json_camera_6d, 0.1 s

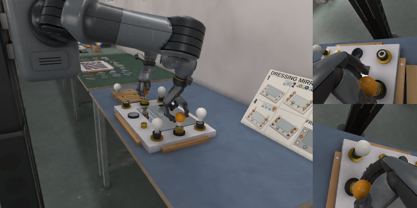R 93 52 977, 40 85 34, -91 33 26, 36, tips 16 16 123, 26 70 124, 6 67 124, -13 41 61. L -65 -70 1280, 5 84 53, 32 -52 79, 53, tips 17 -12 124, 27 -81 124, 6 -82 125, -13 -40 67. Base. Camera 507, 1 -93 -36
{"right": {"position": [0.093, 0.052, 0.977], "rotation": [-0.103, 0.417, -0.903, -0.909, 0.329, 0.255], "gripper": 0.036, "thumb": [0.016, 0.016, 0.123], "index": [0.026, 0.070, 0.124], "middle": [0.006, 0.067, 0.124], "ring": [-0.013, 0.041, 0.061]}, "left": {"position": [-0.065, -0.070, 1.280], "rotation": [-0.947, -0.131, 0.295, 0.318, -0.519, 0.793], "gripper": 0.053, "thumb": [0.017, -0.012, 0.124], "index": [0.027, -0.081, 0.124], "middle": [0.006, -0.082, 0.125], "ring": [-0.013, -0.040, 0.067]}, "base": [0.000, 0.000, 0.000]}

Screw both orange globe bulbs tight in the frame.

{"right": {"position": [0.094, 0.051, 0.979], "rotation": [-0.520, 0.369, -0.770, -0.768, 0.192, 0.611], "gripper": 0.021, "thumb": [0.018, 0.036, 0.119], "index": [0.025, 0.060, 0.122], "middle": [0.006, 0.057, 0.121], "ring": [-0.013, 0.041, 0.059]}, "left": {"position": [-0.064, -0.069, 1.281], "rotation": [-0.993, 0.038, -0.111, -0.113, -0.553, 0.825], "gripper": 0.053, "thumb": [0.016, -0.012, 0.124], "index": [0.027, -0.081, 0.124], "middle": [0.006, -0.083, 0.124], "ring": [-0.013, -0.040, 0.066]}, "base": [0.000, 0.000, 0.000]}
